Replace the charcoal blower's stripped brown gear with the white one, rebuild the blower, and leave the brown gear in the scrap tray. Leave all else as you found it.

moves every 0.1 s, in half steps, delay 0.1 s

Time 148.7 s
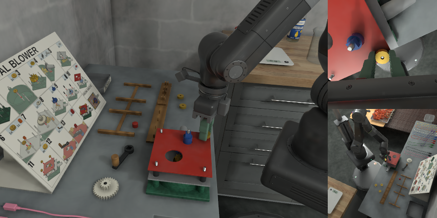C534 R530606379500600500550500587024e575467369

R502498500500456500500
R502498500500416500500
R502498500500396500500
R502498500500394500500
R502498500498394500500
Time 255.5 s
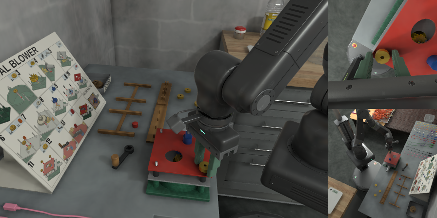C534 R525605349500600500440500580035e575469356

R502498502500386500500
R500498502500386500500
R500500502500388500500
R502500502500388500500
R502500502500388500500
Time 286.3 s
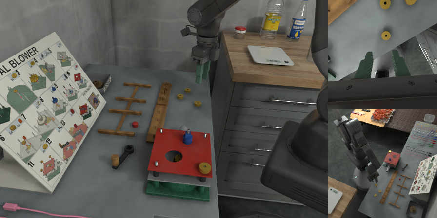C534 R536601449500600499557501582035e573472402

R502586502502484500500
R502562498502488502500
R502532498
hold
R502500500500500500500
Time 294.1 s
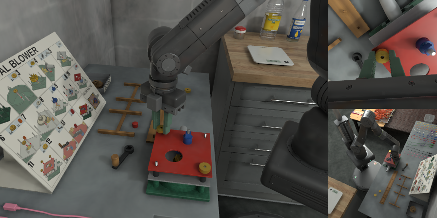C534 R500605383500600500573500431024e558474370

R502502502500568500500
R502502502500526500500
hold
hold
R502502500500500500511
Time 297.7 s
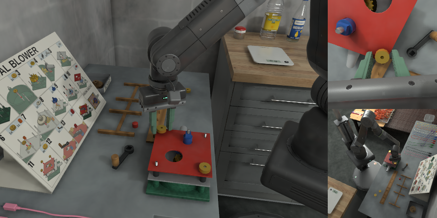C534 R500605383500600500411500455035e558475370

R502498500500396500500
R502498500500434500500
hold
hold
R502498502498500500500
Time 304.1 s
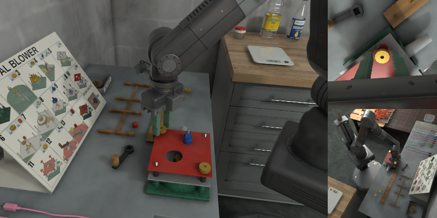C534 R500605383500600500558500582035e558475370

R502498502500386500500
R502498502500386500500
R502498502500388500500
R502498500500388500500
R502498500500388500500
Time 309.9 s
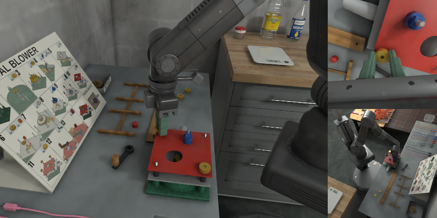C534 R500605383500600500528500404024e558475370

hold
hold
R502498500500492500500
R502498500500454500500
R502498500500412500500
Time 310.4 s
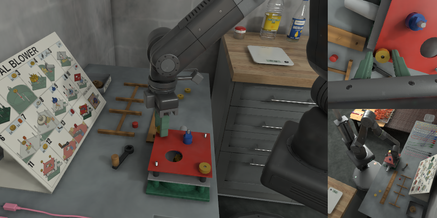C534 R500605383500600500535500406035e558475371

R502500500500392500500
R502500502500388500500
R502498502500386500500
R502498500500386500500
R502498500500388500500
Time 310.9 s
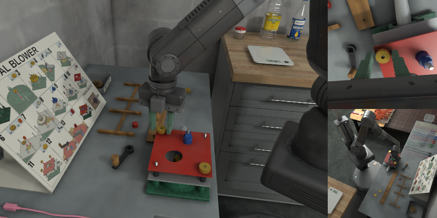C534 R500605383500600500598500480035e558475370

R502500502500388500500
R502498502500388500500
R502498500500388500500
R502498500500386500500
R502500502500386500500
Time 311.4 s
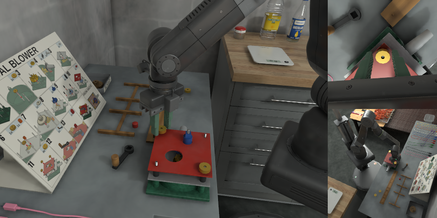C534 R500605382500600500566500575035e558475370

R502500502500388500500
R502498500500388500500
R502498500500388500500
R502498500500388500500
R502500502500388500500
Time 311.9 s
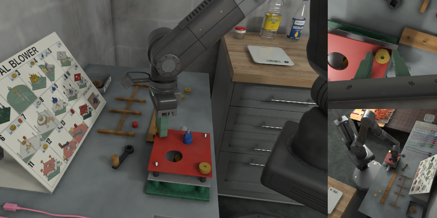C534 R500605382499600500467500594035e558475370

R502498502500386500500
R502498502500386500500
R502498500500388500500
R502500500500388500500
R502500500500388500500
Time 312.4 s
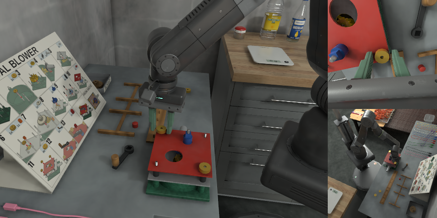C534 R500605382500600500402500518035e558475370

R502498502500388500500
R502498502500386500500
R502498502500386500500
R502498500500396500500
R502498500500436502500
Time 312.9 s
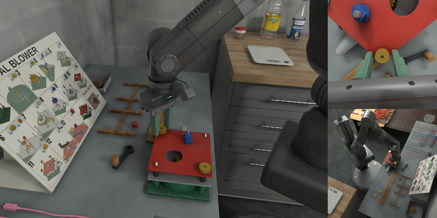C534 R500605383500600500436500423035e558475370

R502498500500476502500
hold
R502500502
R502500502500500500465
hold
hold
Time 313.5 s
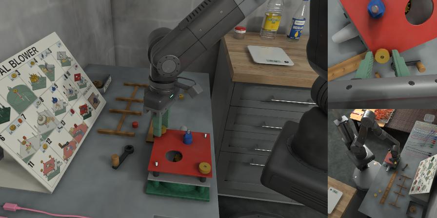C534 R500605383500600500452500412035e558475370

hold
hold
hold
R502498500500508500500
R502498500500548500500
R502498500500590500500
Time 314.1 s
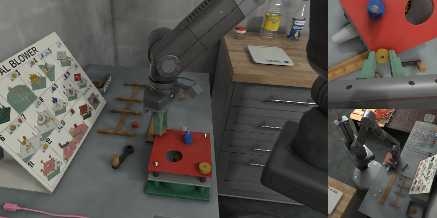C534 R500605383500600501450500413024e558475370

R502498500500608500500
R502498500500612500500
R502498500500614500500
R502498500500614502500
R502498500500612502500
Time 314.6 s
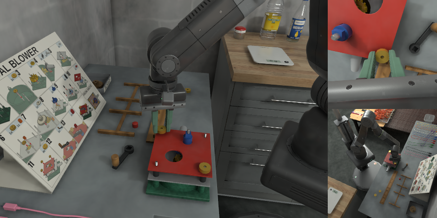C534 R500605383500600500400500491024e558475370

R502498500500612500500
R502498500500612500500
R502498500500612502500
R502498500500614502500
R500498500500614502500
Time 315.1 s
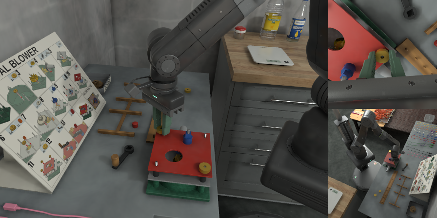C534 R500605383500600500442500582024e558475370

R500498500500612500500
R500498500500612502500
R500498500500614502500
R500498500500614500500
R500498500500612500500
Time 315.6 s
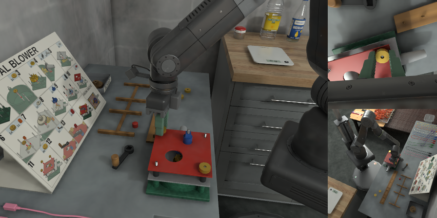C534 R500605383500600500543500590024e558475370

R500498500500612500500
R500498500500612500500
R502498502502612500500
R502498502502614500500
R502498502500614500500
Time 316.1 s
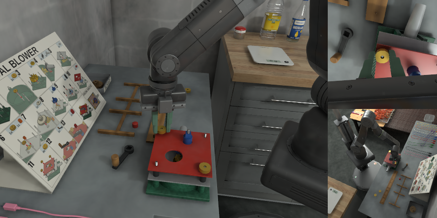C534 R500605382500600500600500507024e558475370

R502498502500612500500
R502498500500612500500
R502498500500614500500
R502498500500606500500
R502498502502566500500
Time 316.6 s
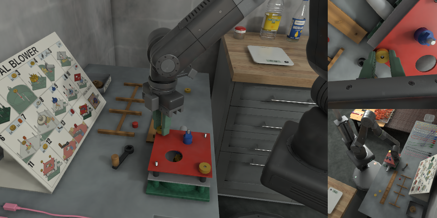C534 R500605383500600500555500416024e558475370

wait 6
R504498499
hold
hold
R504498499500500500511
hold
hold
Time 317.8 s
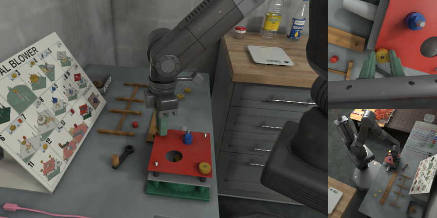C534 R500605383500600500528500404024e558475370

hold
hold
R502498502
R502498502500476500500
R502498502500430500500
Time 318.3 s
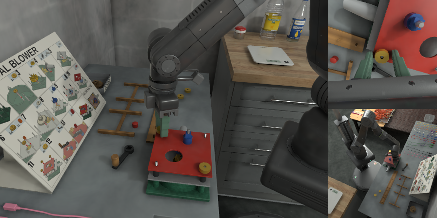C534 R500605382500600500530500405035e558475370

R502498500500398500500
R502498500500388500500
R502500502500388500500
R502500502498388500500
R502498502498388500500
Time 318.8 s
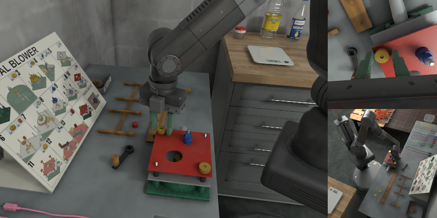C534 R500605383500600500595500469035e558475370

R500498500500388500500
R502498500500388500500
R502500500500386500500
R502500502500386500500
R502500502500388500500
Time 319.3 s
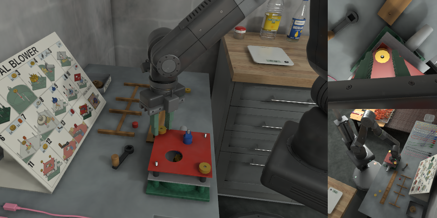C534 R500605382500600500573500568035e558475370

R502498502500388500500
R502498500500388500500
R502498500500388500500
R502498500500386500500
R502498502500386500500
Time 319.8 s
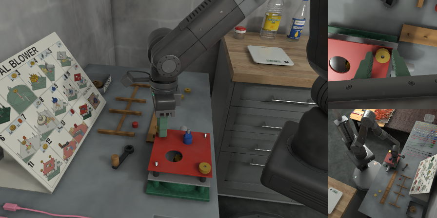C534 R500605382500600500477500597035e558475370

R502500502500388500500
R502500502500388500500
R502498500500388500500
R502498500500388500500
R502498500500386500500
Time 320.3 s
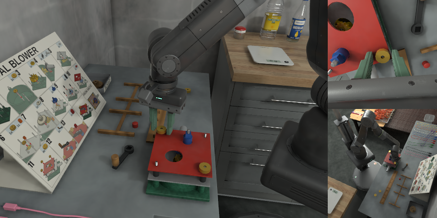C534 R500605382500600500404500528035e558475370

R502498502500386500500
R502498502500388500500
R502500502500388500500
R502500500500388500500
R502498500500412500500
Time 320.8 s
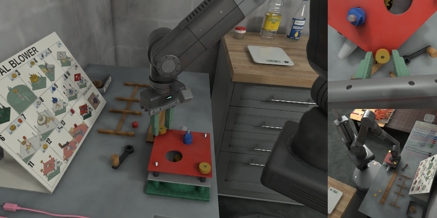C534 R500605383500600500429500430035e558475370

R502498500500458500500
hold
hold
hold
R502498502498500500465
hold
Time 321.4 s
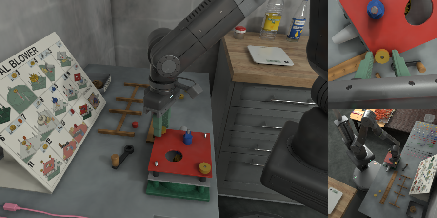C534 R500605382500600500452500412035e558475370

hold
hold
hold
hold
R502500500502524500500
R502500500502570500500
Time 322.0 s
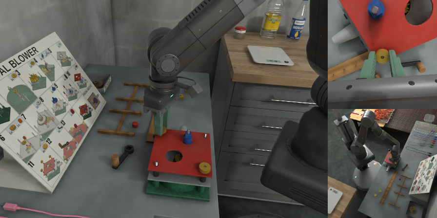C534 R500605382500600500452500412024e558475370

R502500502500602500500
R502500502500612500500
R502500502500614500500
R502500502500614500500
R502500502502612500500
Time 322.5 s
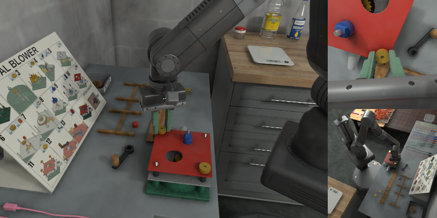C534 R500605382500600500402500480024e558475370

R502500502502612500500
R502500502500614500500
R502500502500614500500
R502500502500612500500
R504500501500612500500
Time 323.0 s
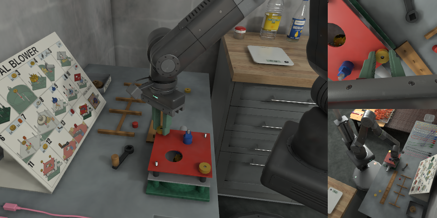C534 R500605382500600500435500576024e558475370

R504500501500614500500
R504500501500614500500
R504500499500614500500
R504500499500612500500
R504500499500612500500
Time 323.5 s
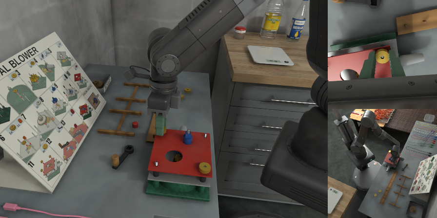C534 R500605383500600500535500594024e558475370

R504500499500614500500
R504500499500614500500
R504500499500614500500
R502500500500614500500
R502500500500614500500
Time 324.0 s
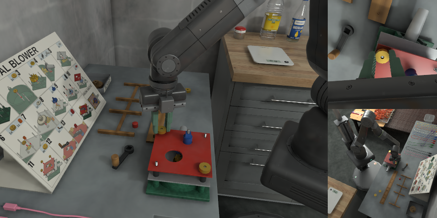C534 R500605383500600500599500516024e558475370

R502500500500588500500
R502500500500544500500
hold
R502498500500506500500
hold
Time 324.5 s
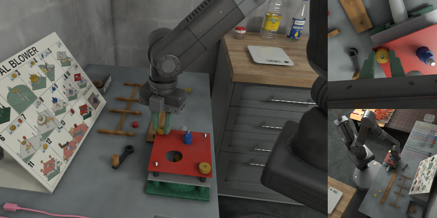C534 R500605383500600500591500458024e558475370

hold
R502498500500504500511
hold
hold
hold
hold
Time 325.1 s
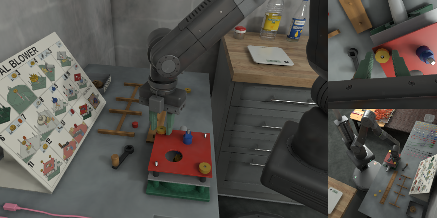C534 R500605382500600500590500457035e558475370

hold
R503488504500498500500
R503466506500496500500
R509462529500488500500
R519476566500476500500
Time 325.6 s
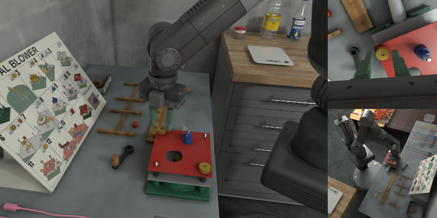C534 R500601383500600500591500459035e560473371

R524492595500466500500
R526498605500460500500
R526498607500454500500
R526498607500448500500
R526498607500446500500
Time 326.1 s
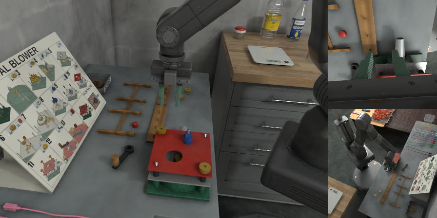C534 R507599409500600500600500494035e564472381

R528500607500444500500
R528500607502442500500
R526500607502442500500
R526500605502442500500
R526498605502444500500
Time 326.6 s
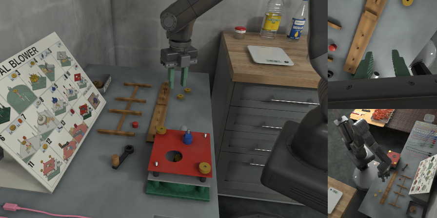C534 R514599438500600499589500545035e564474395

R526510603502446500500
R525528597500448500500
R519554574500454500500
R511578543502460500500
R505582515502468500500
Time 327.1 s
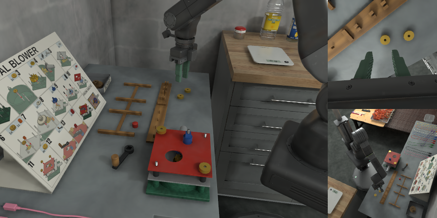C534 R520607463500600499559501581035e561481411

R502568502502476500500
R502542498502486502500
R502518498
hold
hold
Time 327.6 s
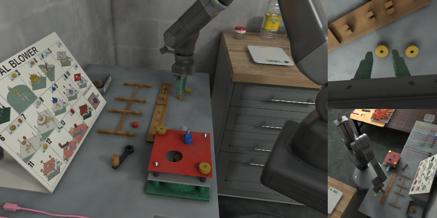C534 R520620464500600500546500589035e553488418

hold
hold
hold
R499498496
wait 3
R502514498
R502528498
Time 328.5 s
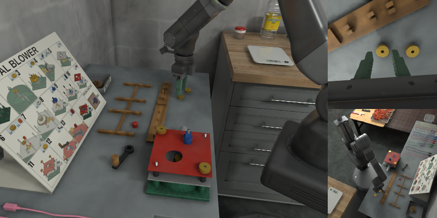C534 R520620463500600500546500589035e553488417

R502528498
R502520498
R502510498
hold
hold
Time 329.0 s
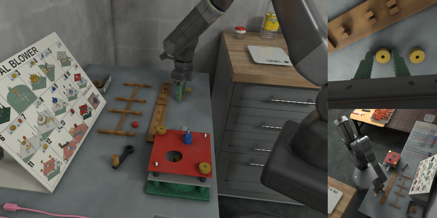C534 R520626463500600500546500589035e550491420

R500498500500500500465
hold
hold
hold
R502494498500498500500
R502468498500492500500
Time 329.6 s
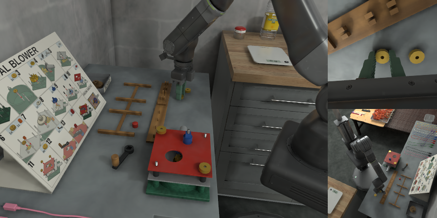C534 R520626463500600500546500589024e550492420

R502438500500484500500
R502408500500468500500
R501392496500454500500
R496388478500446500500
R492400455500440500500
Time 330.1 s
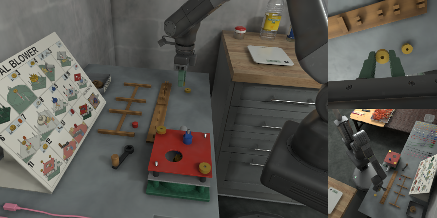C534 R520608463500600500524500597024e559482413

R487436423500436498500
R481470398500432498500
R478490384498426500500
R480496382498424500500
R480500384498424500500
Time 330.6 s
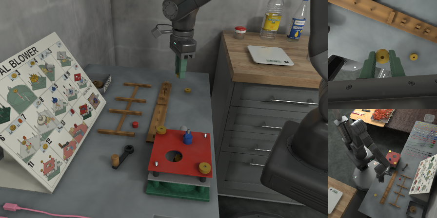C534 R516593441500600500463500593024e567472396

R479500386500422500500
R479500388498422500500
R479498386498422502500
R481498386498424502500
R480500384498424500500
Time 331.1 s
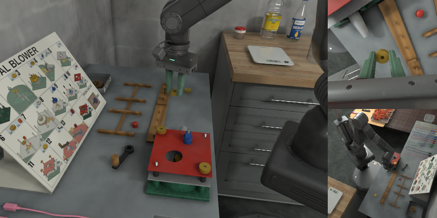C534 R509593411500600500410500544024e569470382

R478500384498426500500
R478500384498430500500
R478498384498434500500
R478498384500438500500
R479500386498444500500
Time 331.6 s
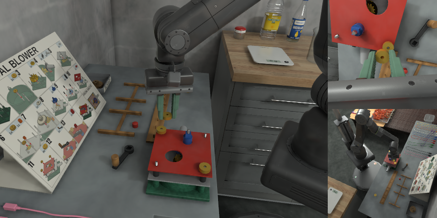C534 R503593379500600500403500477024e568470370

R480500392498450500500
R483500412498464500500
R489500435498476500500
R494500466498488500500
R498498490
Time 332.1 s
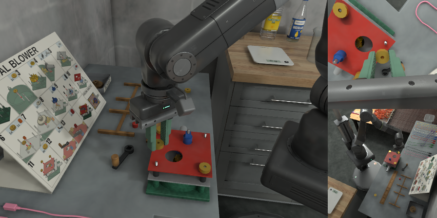C534 R498593353500600500420500441024e566472359

hold
hold
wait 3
R503500504
hold
hold
